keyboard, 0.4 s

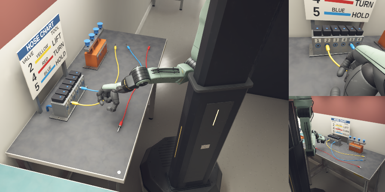R -149 897 850, -29 90 -33, -70 4 71, 15, tips 22 32 129, 23 80 131, 8 53 89, -13 49 80. Base. Camera 976, 3 69 72, 100 -5 0

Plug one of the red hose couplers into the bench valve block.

> d35 f9 s10 i1 q22 j3
